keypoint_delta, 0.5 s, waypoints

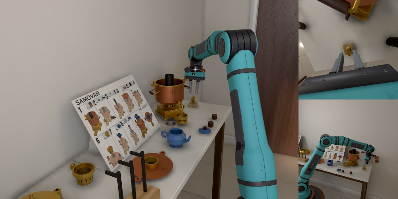R 246 470 1436, -9 98 -15, -87 0 49, 28. Camera 564, -1 33 94, 100 4 0

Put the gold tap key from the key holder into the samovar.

R500513499495501505503501500
